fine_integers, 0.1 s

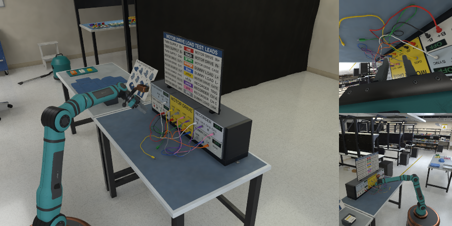R 856 177 189, 51 -55 -66, 73 68 0, 38. Camera -125 -1305 1070, 56 69 -46, 77 -64 -2
85629,17695,18855,9345,21324,-4184,3788

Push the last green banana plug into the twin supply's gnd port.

84158,14698,18733,12078,20598,-5196,3788
